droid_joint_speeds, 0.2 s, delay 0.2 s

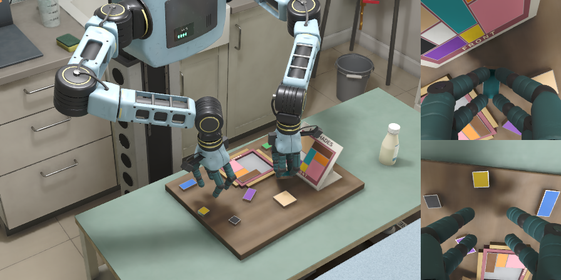R joints 85 62 -99 112 -94 74 51, 436 -237 83, 0 9 -100, -100 2 0, 35, tips 18 -26 131, 19 26 131, -19 25 131, -19 -25 131. L joints 85 -1 -105 60 -87 75 27, 510 -47 62, 1 0 -100, 82 -58 1, 5, tips 19 12 131, 19 -9 131, -19 -11 130, -19 10 131. Torso joints 635. Base. Camera 1294 -1113 1154, -56 56 -61, 71 71 0

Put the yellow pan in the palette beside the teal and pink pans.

[-0.05, 0.00, -0.02, -0.08, -0.05, -0.06, -0.13, 0.68, 0.000, 0.000, 0.000, 0.000, 0.000, 0.000, 0.000, 0.000, 0.000, 0.000, 0.000, 0.000, 0.06, 0.11, 0.01, 0.41, -0.06, -0.03, -0.40, 1.00, 0.000, 0.000, 0.000, 0.000, 0.000, 0.000, 0.000, 0.000, 0.000, 0.000, 0.000, 0.000, 0.000, 0.000, 0.000, 0.00]
